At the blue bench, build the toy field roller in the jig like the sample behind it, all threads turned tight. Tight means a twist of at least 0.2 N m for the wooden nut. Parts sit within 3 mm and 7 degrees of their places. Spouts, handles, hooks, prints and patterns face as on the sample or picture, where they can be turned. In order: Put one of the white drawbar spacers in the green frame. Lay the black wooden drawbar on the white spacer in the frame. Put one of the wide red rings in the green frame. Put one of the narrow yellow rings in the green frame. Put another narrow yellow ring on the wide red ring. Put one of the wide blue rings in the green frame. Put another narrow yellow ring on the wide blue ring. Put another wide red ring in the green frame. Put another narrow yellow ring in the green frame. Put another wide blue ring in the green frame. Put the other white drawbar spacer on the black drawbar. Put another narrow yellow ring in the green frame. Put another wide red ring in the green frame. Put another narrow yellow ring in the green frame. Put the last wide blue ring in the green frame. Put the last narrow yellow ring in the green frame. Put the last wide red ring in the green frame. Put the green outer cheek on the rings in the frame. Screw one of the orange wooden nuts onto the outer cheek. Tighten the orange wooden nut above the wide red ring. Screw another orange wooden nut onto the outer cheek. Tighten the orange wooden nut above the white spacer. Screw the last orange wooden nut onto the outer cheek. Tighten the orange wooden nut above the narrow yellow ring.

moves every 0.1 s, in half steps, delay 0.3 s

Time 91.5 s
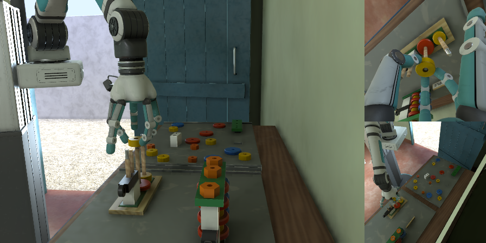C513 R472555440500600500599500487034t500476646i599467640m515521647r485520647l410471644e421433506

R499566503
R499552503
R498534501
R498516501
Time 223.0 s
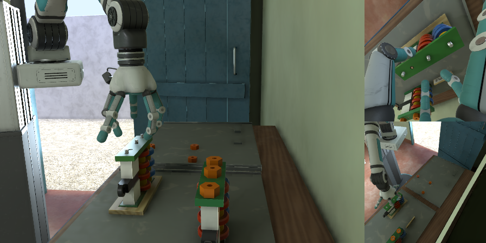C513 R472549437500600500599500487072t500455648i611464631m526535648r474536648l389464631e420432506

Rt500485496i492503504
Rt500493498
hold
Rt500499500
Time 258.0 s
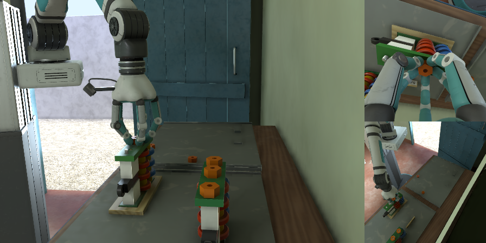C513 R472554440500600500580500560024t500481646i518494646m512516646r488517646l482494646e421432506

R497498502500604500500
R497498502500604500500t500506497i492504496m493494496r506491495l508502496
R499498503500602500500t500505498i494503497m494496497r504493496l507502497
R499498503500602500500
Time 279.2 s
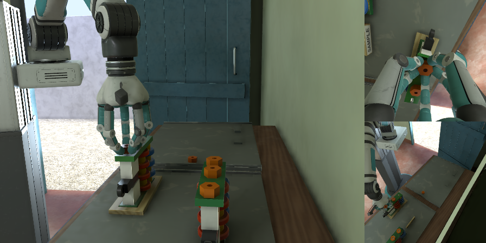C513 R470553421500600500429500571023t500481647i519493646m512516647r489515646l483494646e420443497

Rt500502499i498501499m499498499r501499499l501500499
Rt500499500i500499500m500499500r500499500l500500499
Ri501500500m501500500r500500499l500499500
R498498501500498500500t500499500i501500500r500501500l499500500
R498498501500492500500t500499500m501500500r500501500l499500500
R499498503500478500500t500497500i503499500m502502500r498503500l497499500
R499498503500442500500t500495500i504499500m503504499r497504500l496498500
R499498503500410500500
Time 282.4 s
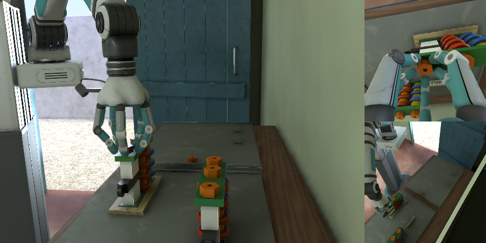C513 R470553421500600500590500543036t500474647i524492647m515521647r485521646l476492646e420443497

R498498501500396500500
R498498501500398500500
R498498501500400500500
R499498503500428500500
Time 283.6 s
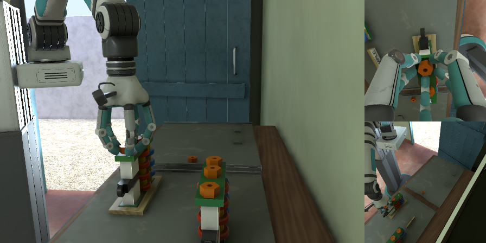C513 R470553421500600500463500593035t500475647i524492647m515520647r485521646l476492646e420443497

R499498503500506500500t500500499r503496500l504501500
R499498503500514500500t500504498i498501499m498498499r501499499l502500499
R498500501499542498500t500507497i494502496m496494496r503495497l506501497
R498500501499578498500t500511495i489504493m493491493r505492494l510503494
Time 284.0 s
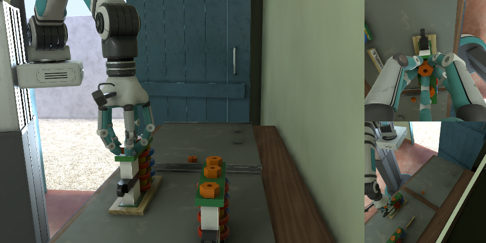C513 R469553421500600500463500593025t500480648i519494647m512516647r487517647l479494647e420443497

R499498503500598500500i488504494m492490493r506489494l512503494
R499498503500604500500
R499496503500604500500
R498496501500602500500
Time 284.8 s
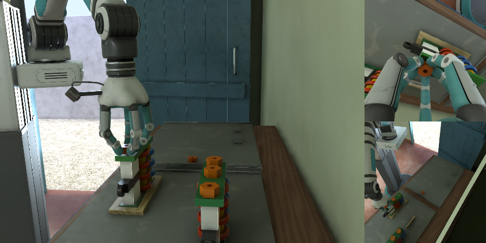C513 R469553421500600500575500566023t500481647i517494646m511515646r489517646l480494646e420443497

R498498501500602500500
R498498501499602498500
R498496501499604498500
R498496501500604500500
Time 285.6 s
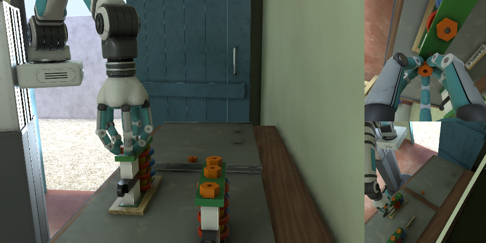C513 R469553421500600500572500431023t500481647i517494646m512515646r489517646l480494646e420443497

R498498501499602498500
R498496501500602500500
R498498501500602500500
R498498501500604500500
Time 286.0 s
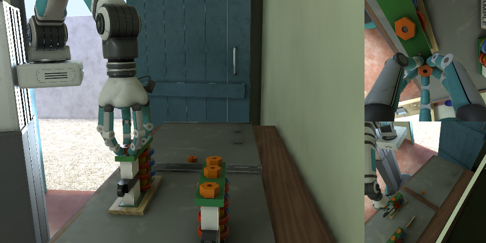C513 R470554421500600500502500400022t500481647i517494646m511515646r488516646l480494646e420443497

R497496502500604500500
R497498502500602500500
R497498502500602500500
R498498501498604501500
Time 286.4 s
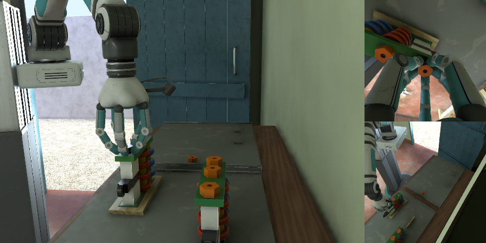C513 R470554421500600500423500436022t500481647i517494646m511515646r488516646l480494646e420443497

R499498503498604501500
R499498503500602500500
R499498503500602500500
R499498503500586500500
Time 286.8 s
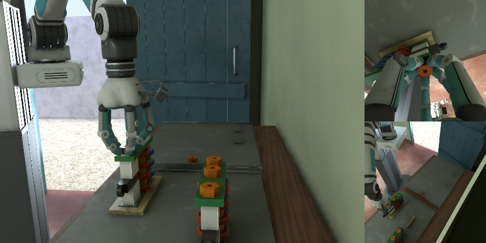C513 R469554421500600500400500499022t500481647i517494646m511515646r488516646l480494646e420443497

R499496503500546500500
hold
hold
hold
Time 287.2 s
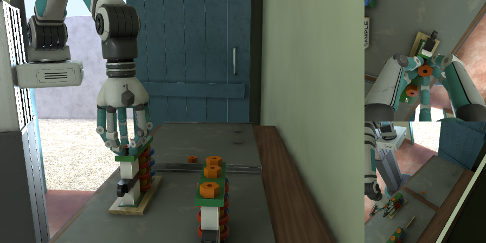C513 R470554421500600500428500569022t500481647i517494646m511515646r488516646l480494646e420443497

Rt500509496i490503494m492492494r504488494l513504493
hold
R498496504
hold
Rt500506498i494502497m495495497r503491496l509503496
hold
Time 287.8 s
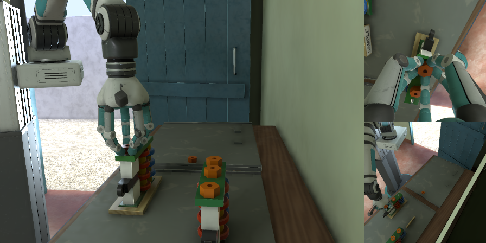C513 R470553421500600500429500571022t500481647i517494646m511515646r488516646l480494646e420443497

Rt500506497l510503495
Rt500504498i496501498m497497498r502495497l506502497
Rt500501500i499500500m499499500r500499500l501500500
Rt500499500i501500500m500501500r499500500l499500500
Rr499500500
R499496503500498500500t500499499i501500499m500501499r499501499l499500499
R499494503500490500500m501501499
R499494503500472500500t500496500i504499500m503503500r498503500l496499500
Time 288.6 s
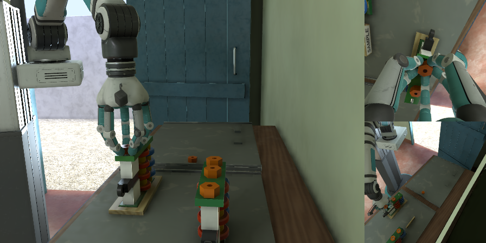C513 R469553421500600500429500571025t500480648i519494647m512516647r487517647l479493647e420443497

R498496501499436498500t500494499i505498500m503504500r498504500
R498498501499408498500r499502500
R498498501500398500500t500498499r500501500l500499500
R498498501500398500500t500501500l501500500
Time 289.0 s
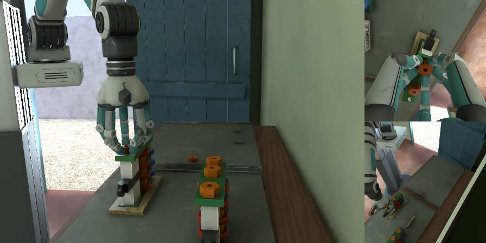C513 R470553421500600500422500563029t500478647i521494646m513518646r486518646l477493646e420443497

R498498501500398500500
R497498502500398500500
R498498504500396500500
R499498503500396500500
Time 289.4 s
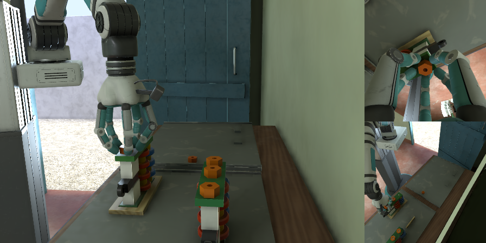C513 R470553421500600500400500494036t500473646i525492646m515521646r485521646l475492646e420443497

R498498501500398500500
R498498501500398500500
R498498501500398500500
R499498503500398500500
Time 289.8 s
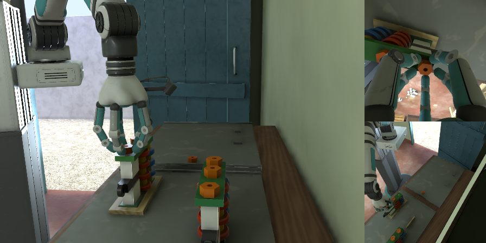C513 R470553421500600500435500424035t500474646i525492646m515521646r485521646l476492646e420442497

R499498503500396500500
R498498501500396500500
R498498501500398500500
R498498501500398500500
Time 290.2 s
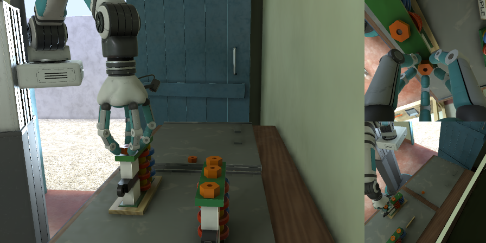C513 R469553421500600500507500400035t500474646i525492646m515521646r485521646l476492646e420442497

R498498501500398500500
R498498501500398500500
R499498503500398500500
R499498503500396500500
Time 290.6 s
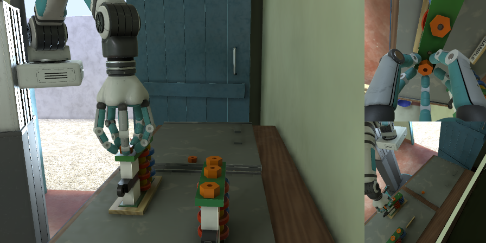C513 R470553421500600500576500435035t500474646i525492646m515521646r485521646l476492646e420442497

R499498503500396500500
R498498501500398500500
R498498501500398500500
R498496501500398500500
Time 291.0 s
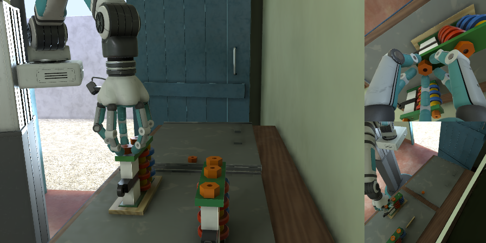C513 R470553421500600500600500509035t500474646i525492646m515521646r485521646l476492646e420442497

R498496501500398500500
R499498503500396500500
R498498504500396500500
R497498502499398498500
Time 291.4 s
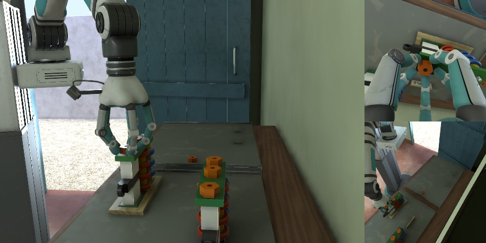C513 R470553421500600500556500583035t500474646i525492646m515521646r485521646l476492646e420443497

R498498501499402498500
R498498501500438500500
R499498503500478500500
hold
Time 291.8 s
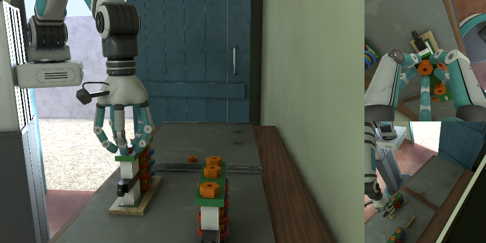C513 R469553421500600500481500598035t500474646i525492646m515521646r485521646l476492646e420442497

hold
R498500501t500501500m500499500l501500500
R498502501t500504500i496501500m498496500r502497500l504501500
Rt500504500
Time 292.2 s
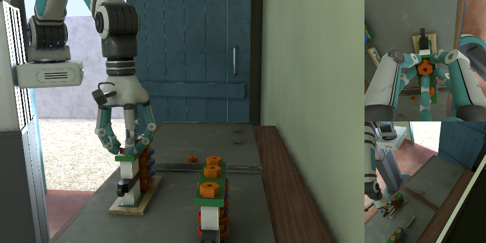C513 R470553421500600500463500593035t500474646i525492646m515521646r485521646l476492646e420442497

R498498501500502500500t500504500m497496500r502497500l505502500
R498498501500508500500t500504500i496501500m497496500r502497500l505502500
R499498503500520500500t500504500i496501500m498498500r502497500
R499498503500554500500t500499500i496501500m500500499r502496500l500500499
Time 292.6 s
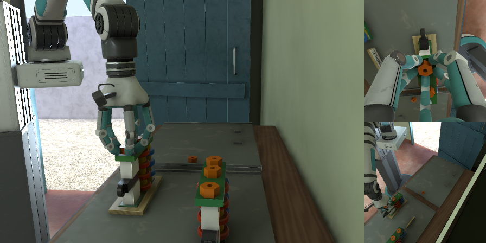C513 R470553421500600500463500593029t500478646i522493646m513518647r487519646l479493647e420443497

R498498501500586500500t500502499i498501499m497496498r501498499l504501498
R498498501500600500500t500505497i493503496m494492495r503495497l508502496
R499498503500602500500t500509495i490506493m491489493r506492494l512503494
R499498503500602500500i489506493m491489493r506491494l512503494
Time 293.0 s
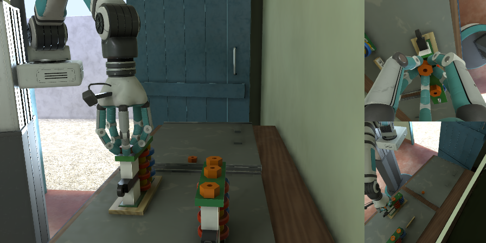C513 R469553421500600500502500600026t500479647i520492647m513517647r488516647l481494647e420443497

R499498503500602500500t500508496m492489494l512503494
R498498501500604500500m493489494r506492495
R498496501500604500500
R499496503500602500500
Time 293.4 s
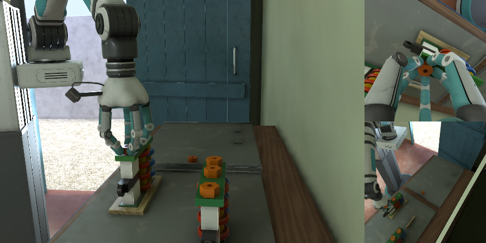C513 R470554421500600500565500576023t500481646i519493646m511517646r489515646l482495646e420443497

R499496503500602500500
R498498501500604500500
R498498501500604500500
R498496501500602500500i490507494m494488494l511502495
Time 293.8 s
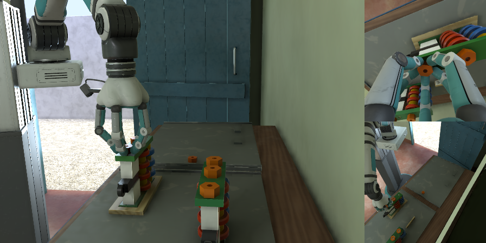C513 R470554421500600500600500497023t500481646i519493646m511516646r489515646l482495646e420443497

R498496501500602500500
R498498501500604500500
R499498503500604500500
R499496503500602500500
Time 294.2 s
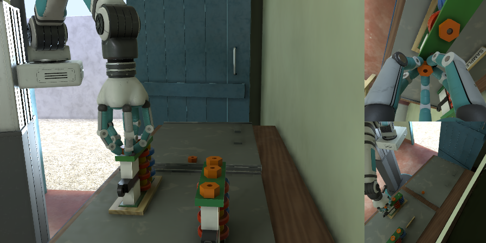C513 R470554421500600500575500434023t500481646i519493646m512516646r489516646l482494646e420443497

R498498501500602500500
R498498501499602498500
R498496501499604498500
R498498501500604500500
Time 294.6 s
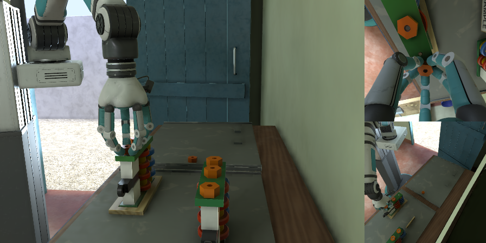C513 R470554421500600500496500400023t500481646i519493646m512516646r489515646l482494646e420443497

R498498501500602500500i490508494m495487494
R498498501500602500500
R498498501500604500500
R498498501500604500500
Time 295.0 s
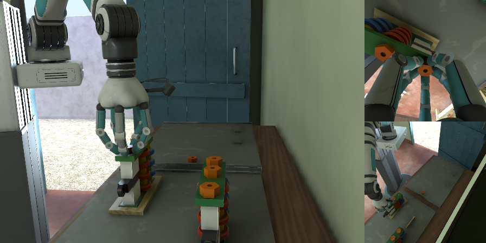C513 R470554421500600500433500426023t500481646i519493646m512516647r489515646l482494646e420443497

R498498501500602500500
R498498501500602500500
R499498503500604500500
R499498503500602500500
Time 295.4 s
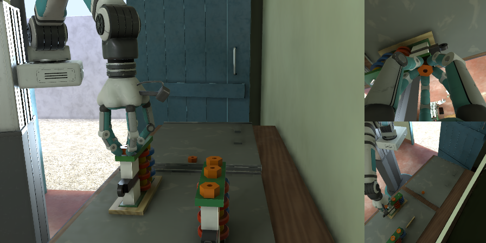C513 R470554421500600500400500495023t500481646i519493646m512516647r489516646l482494646e420443497

R498498501499574498500
R497498502499534498500i490509494l511501495
hold
hold
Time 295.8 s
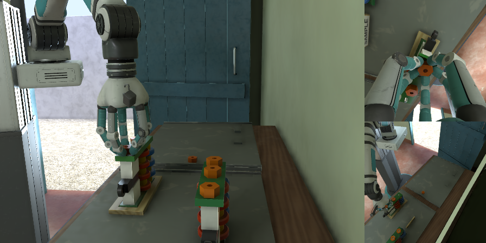C513 R470554421500600500427500568023t500481646i519493646m512516647r489516646l482495646e420443497

Rt500507497i490507494m495488494r505493496
Rt500504498i495504497m497494497r502496498l505500498
Rt500500499i500501500m500500501r500501500l500501500
Rt500499500i501500500m500501500l499500500
R499496503500498500500m501501500r500501500
R499496503500492500500t500499500i501500500r500501500l499499500
R498494501500480500500t500499500i501500500m501501500r499501500l499499500
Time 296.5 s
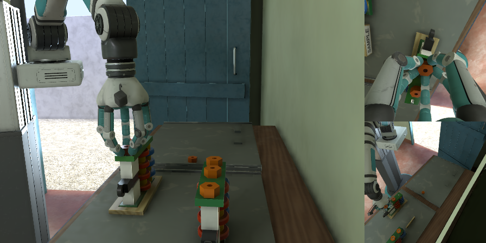C513 R470554421500600500429500571025t500480646i520492646m512517647r488516646l482494647e420443497

R498494501500446500500t500497500i503499500m503502500r498503500l497499500
R498496501500414500500r498502500
R498498501500400500500i501500500m501501500
R499498503500398500500m501502500l497499500
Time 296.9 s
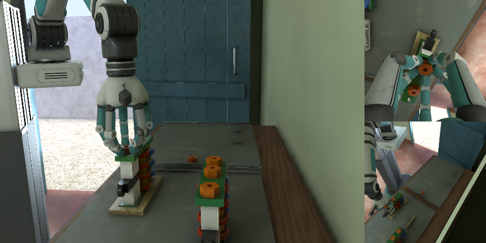C513 R470553421500600500421500561028t500478646i522492647m513518647r488518646l480493647e420443497

R499498503500398500500t500499500i500501500r499501500
R498498501499398498500m500501499
R498498501499396498500t500499500i501500500
R498496501500396500500
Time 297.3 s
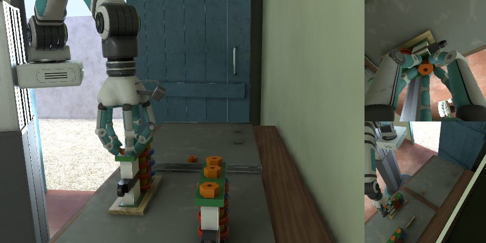C513 R470553421500600500402500480033t500476646i523492647m516520647r486519646l477492647e420443497

R498498501500398500500
R498498501500398500500
R499498503500398500500r499501501
R499498503500398500500
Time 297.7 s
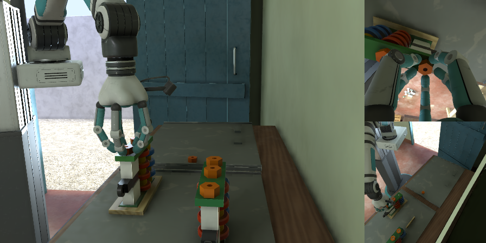C513 R470553421500600500438500422034t500475646i524492647m515520646r486520646l476492647e420442497

R498498501500396500500
R498498501500396500500
R498498501500398500500
R499498503500398500500
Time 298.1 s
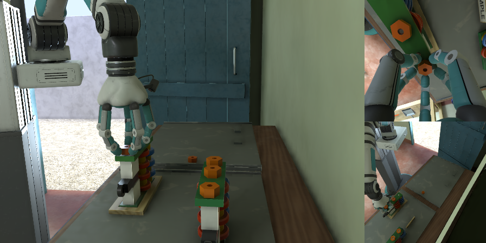C513 R470553421500600500522500402035t500475646i524492647m515521646r485521647l476492647e420443497

R499498503500398500500
R498498501500398500500
R498498501500398500500
R497498502500396500500
